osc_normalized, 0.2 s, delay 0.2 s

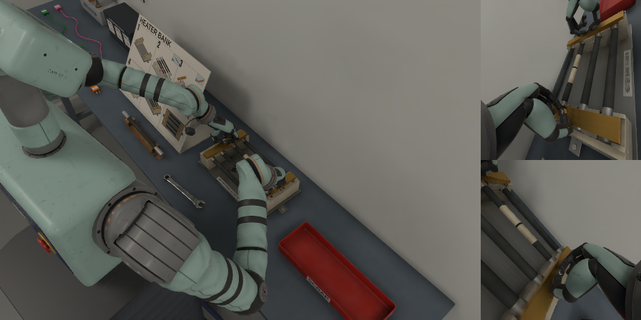R 451 -142 58, 0 0 -100, 99 -10 0, 4, tips 15 28 90, 15 51 91, 5 37 62. L 486 87 57, -1 0 -100, -70 72 0, 4, tips 15 -28 90, 15 -52 91, 5 -36 62. Base. Camera -108 -540 1011, 46 44 -77, 68 -74 -1

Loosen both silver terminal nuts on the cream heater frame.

[0.003, -0.002, -0.001, 0.000, -0.001, 0.187, 1.00, 0.003, 0.040, -0.022, 0.010, -0.033, -0.024, 0.000, -0.001, -0.020, 0.002, 0.001, -0.001, -0.003, -0.005, 0.176, 1.00, 0.006, -0.039, -0.017, 0.009, 0.034, -0.015, 0.000, 0.000, -0.020, 0.000, 0.000, 0.000]
